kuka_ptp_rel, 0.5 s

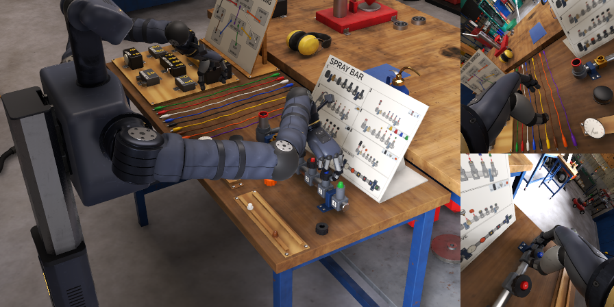R joints 74 14 -80 68 43 -113 125, 626 -146 950, 1 0 -100, 20 -98 0, 21, tips 18 28 124, 23 61 124, 6 68 125, -10 43 56, -22 42 51. L joints 93 76 -91 124 59 -73 63, 498 328 1061, 0 0 -100, -98 -18 0, 60, tips 15 -9 124, 24 -84 125, 6 -85 126, -10 -40 66, -21 -39 60. Torso joints 741. Base. Camera -231 -1348 1985, 35 76 -55, 89 -45 -5

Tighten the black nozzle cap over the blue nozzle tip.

R: PTP_REL {A1 0.13, A2 -0.45, A3 -0.06, A4 -1.13, A5 -0.26, A6 0.61, A7 -0.50}
R: GRIP(6.1)
R: SET_thumb({thumb_x -0.9, thumb_y -0.1, thumb_z 0.0})
R: SET_middle({middle_x 0.7, middle_y -1.6, middle_z -1.0})
L: PTP_REL {A1 -0.06, A2 -0.16, A3 -0.03, A4 -0.24, A5 0.00, A6 0.07, A7 -0.06}
L: GRIP(60.1)
